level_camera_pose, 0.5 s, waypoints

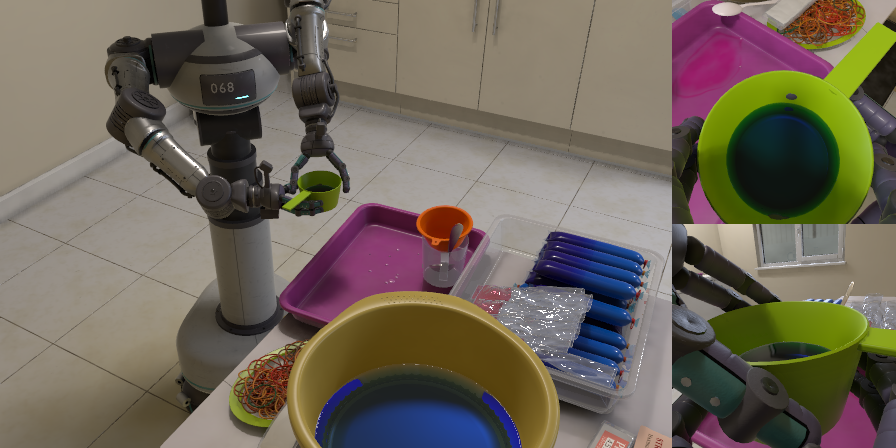R -41 606 985, 100 0 1, 1 0 -100, 59, tips 0 -35 97, 8 36 97, -8 34 97. L -36 591 987, 6 69 -72, -100 0 -8, 79, tips 0 46 96, 8 -44 97, -8 -43 97. Camera 755, -1 56 83, 100 2 0
R490651496600500501501500400059t500500500i500500500m500500500 L491648497506569428400500492079t500500500i500500500m500500500

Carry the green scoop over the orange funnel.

R490651496600500501500500400045t500513500i500490500m500489500 L491647499506569428400500492083t500504500i500495500m500494500
